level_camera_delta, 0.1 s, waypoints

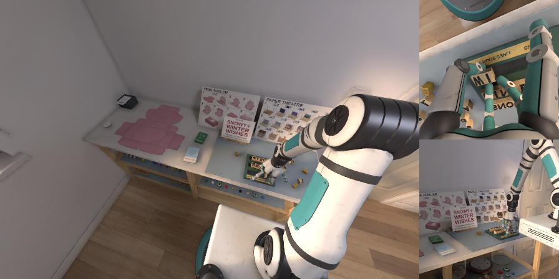R 345 789 352, 1 100 0, 2 0 100, 34, tips 0 -25 147, 99 -32 140, 14 19 146, -15 21 147, -98 -32 140. Base. Camera 828, 0 78 62, 100 0 0

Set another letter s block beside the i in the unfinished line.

R501492501498500500503t500499500i511496491m501502500r499501500l487496490 B500501500
